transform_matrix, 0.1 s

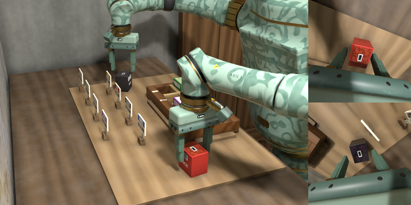R 517 -364 92, 0 0 -100, 84 -54 0, 62. L 510 180 57, 0 0 -100, 99 10 0, 62. Base. Camera 865 855 541, -32 -85 -42, -93 36 -1
right matrix: 0.541 0.841 -0.003 0.517 0.841 -0.541 0.001 -0.364 -0.001 -0.003 -1.000 0.092; gripper: 0.062
left matrix: -0.101 0.995 0.001 0.510 0.995 0.101 0.000 0.180 0.000 0.001 -1.000 0.057; gripper: 0.062
base: 0.000 0.000 0.000

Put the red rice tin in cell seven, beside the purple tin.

left matrix: -0.101 0.995 0.009 0.510 0.995 0.101 0.004 0.180 0.003 0.009 -1.000 0.057; gripper: 0.022
